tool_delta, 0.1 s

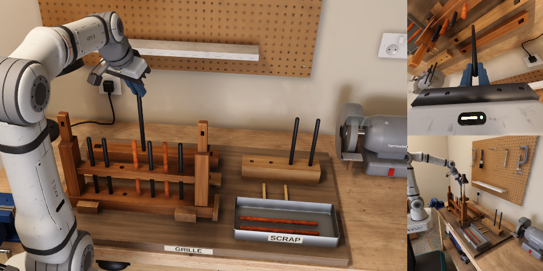R -162 618 1064, 24 90 36, -84 1 54, 11. Camera 1001, 1 58 81, 100 -1 0

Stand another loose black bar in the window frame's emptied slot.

R537519482498501498489
